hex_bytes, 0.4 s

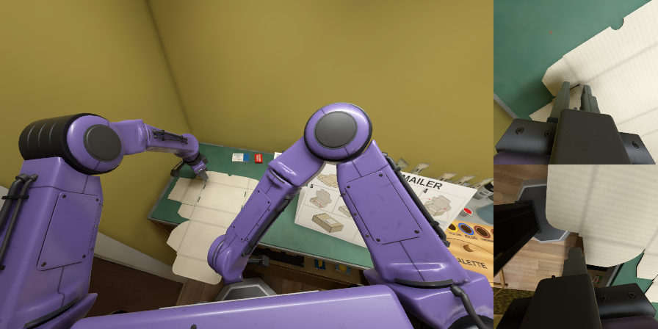R -43 631 88, -1 100 3, -18 -3 98, 0. L -200 615 449, 10 99 10, 60 2 -80, 22. Base. Head -5 50. Camera 1516, 0 77 64, 100 0 0

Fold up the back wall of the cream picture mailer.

800800800800800800FFF87199482163F9ACDDCA1C800800800800800
